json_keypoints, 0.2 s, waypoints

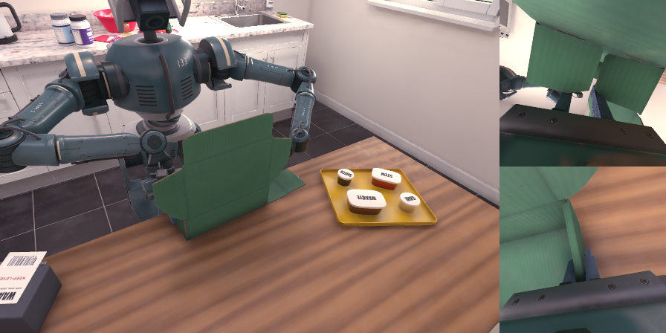R 456 -112 874, 49 2 -87, 5 -100 0, 10. L 422 111 924, 3 -98 -20, 100 5 -8, 32. Base. Camera 1015 -241 1473, -67 42 -61, 51 86 3
{"right": {"points": [397.2, -114.1, 978.5, 455.4, -96.9, 873.9, 456.7, -126.4, 873.9]}, "left": {"points": [418.0, 228.9, 947.9, 447.6, 112.5, 922.0, 395.5, 110.1, 926.2]}, "base": [0.0, 0.0, 0.000]}

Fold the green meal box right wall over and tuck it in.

{"right": {"points": [396.3, -116.0, 969.3, 456.4, -101.8, 865.9, 457.4, -121.8, 865.7]}, "left": {"points": [418.1, 249.3, 964.9, 447.8, 133.0, 938.8, 395.2, 130.5, 943.2]}, "base": [-0.2, -0.2, 0.000]}
